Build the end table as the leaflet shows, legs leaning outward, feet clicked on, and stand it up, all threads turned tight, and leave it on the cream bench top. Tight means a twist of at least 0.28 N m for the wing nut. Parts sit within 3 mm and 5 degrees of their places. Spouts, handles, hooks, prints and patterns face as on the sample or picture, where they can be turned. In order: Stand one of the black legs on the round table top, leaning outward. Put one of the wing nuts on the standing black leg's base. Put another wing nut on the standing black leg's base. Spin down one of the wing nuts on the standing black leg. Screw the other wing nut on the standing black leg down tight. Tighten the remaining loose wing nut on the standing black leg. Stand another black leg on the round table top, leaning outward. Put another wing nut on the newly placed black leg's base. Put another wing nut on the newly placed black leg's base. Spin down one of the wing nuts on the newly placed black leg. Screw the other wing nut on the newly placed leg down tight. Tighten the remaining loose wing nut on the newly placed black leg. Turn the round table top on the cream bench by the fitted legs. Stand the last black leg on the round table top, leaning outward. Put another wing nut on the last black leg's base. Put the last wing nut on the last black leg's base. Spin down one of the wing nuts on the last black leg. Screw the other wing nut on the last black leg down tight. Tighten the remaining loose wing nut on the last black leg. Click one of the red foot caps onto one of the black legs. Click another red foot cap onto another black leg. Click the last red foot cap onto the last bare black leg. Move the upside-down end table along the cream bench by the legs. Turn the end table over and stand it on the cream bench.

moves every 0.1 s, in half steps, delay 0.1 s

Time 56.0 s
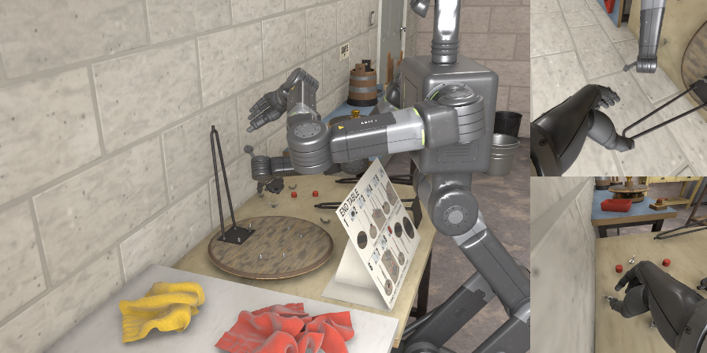C522 R490696709462580547579501562008t515531624i515563625m507544574r490540566l479539559e565650665 L486612630418557502486484402081t515502624i521405625m504406625r488405622l472404607e520596531

R501510498
R502510499
R502508499
R502510499
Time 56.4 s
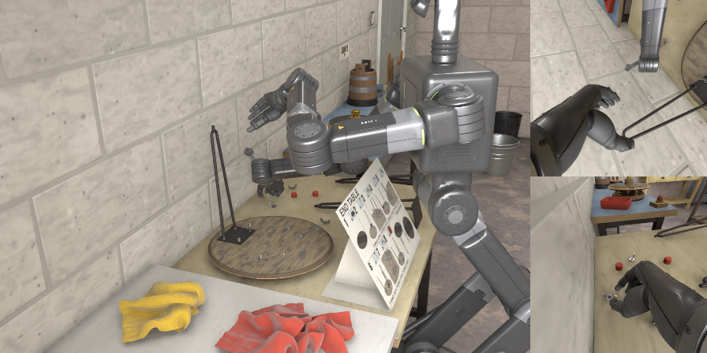C522 R490699709462580547579501561008t515531624i515563625m507544574r490540566l479539559e565650664 L486612630418557502486484402081t515502624i521405625m504406625r488405622l472404607e520596531

R499508498
R501510498
R501510498
R501510498
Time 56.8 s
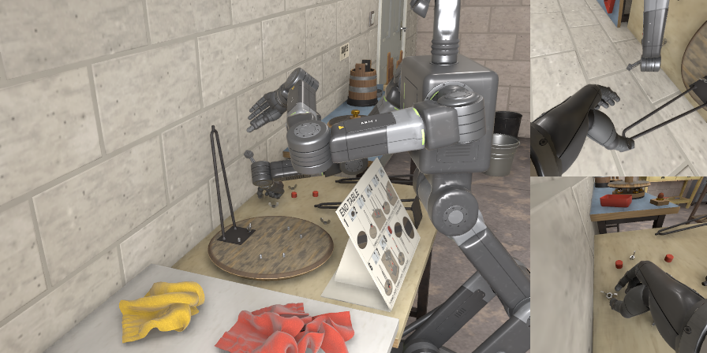C522 R490702709462580547579501561007t515531624i515563625m507544574r490540566l479539559e564650663 L486612630418557502486484402081t515502624i521405625m504406625r488405622l472404607e520596531

R501508498
R502496499
R502496499
hold
